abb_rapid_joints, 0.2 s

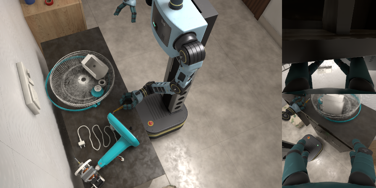R joints -54 -3 65 131 -94 93 -173, 158 -390 994, 49 41 -77, 63 -77 -1, 112, tips 19 -66 131, 19 66 131, -19 66 131, -19 -66 131. L joints -2 5 -65 46 -100 -77 50, 370 114 790, 98 17 -5, -17 99 0, 27, tips 19 22 131, 19 -22 131, -19 -21 131, -19 21 131. Torso joints 835. Camera 596 772 2234, -22 -42 -88, -92 39 4
T_ROB_R: MoveAbsJ [-53.6,-3.5,65.0,130.9,-94.2,92.5,-172.7], vmax, fine, tool0;
T_ROB_R: g_MoveTo 111.7;
T_ROB_R: Set_thumb [18.6,-65.9,131.1];
T_ROB_R: Set_index [18.6,65.7,131.2];
T_ROB_R: Set_middle [-18.6,65.7,131.2];
T_ROB_R: Set_ring [-18.6,-65.7,131.2];
T_ROB_L: MoveAbsJ [-1.5,5.0,-64.7,45.8,-99.7,-77.5,50.4], vmax, fine, tool0;
T_ROB_L: g_MoveTo 27.3;
T_ROB_L: Set_thumb [18.6,21.7,131.5];
T_ROB_L: Set_index [18.6,-21.7,131.0];
T_ROB_L: Set_middle [-18.6,-21.4,131.3];
T_ROB_L: Set_ring [-18.6,21.3,131.4];
Set_torso [835.2];

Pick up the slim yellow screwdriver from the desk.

T_ROB_L: MoveAbsJ [0.2,3.4,-64.5,41.9,-99.3,-76.5,52.1], vmax, fine, tool0;
T_ROB_L: g_MoveTo 27.4;
T_ROB_L: Set_index [18.6,-21.1,131.4];
T_ROB_L: Set_middle [-18.6,-21.3,131.6];
T_ROB_L: Set_ring [-18.6,21.2,131.5];
